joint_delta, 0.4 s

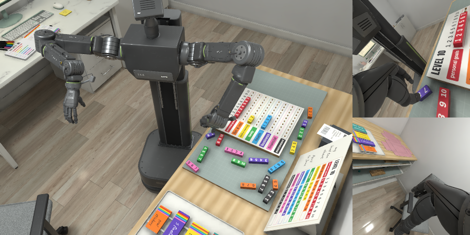R joints 144 76 -129 138 76 -72 63, 420 -259 1083, 0 0 -100, 100 0 0, 81, tips 13 -10 103, 18 89 104, 3 90 105, -11 90 102, -24 88 86. L joints -40 133 -4 125 -35 50 43, 266 299 894, 0 0 -100, 81 58 0, 15, tips 13 -20 104, 13 -59 105, 5 -36 62, -8 -34 55, -18 -33 50. Torso joints 720. Base. Camera 1250 436 2099, -64 -19 -75, -21 97 -8

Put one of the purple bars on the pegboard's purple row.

R500499500499501500500500t500500500 L462497513486493483496503t500501501i500498500m500500500r500500500l499500499 B500500500
